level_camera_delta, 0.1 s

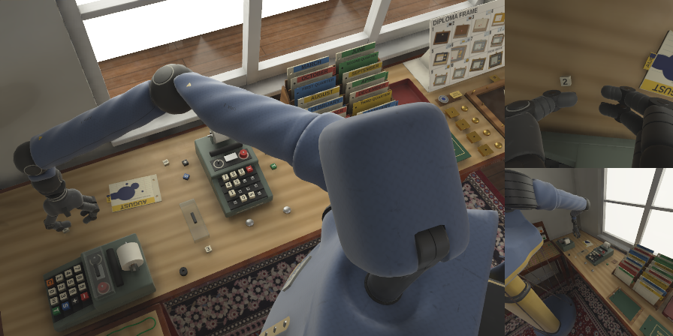R -528 1311 625, 2 100 -1, 88 -1 48, 35, tips 0 -30 158, 15 28 160, -15 28 160. Base. Camera 1357, 3 84 54, 100 -3 0

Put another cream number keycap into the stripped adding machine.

R467508490501498502499t500500500i500500500m500500500 B500500500
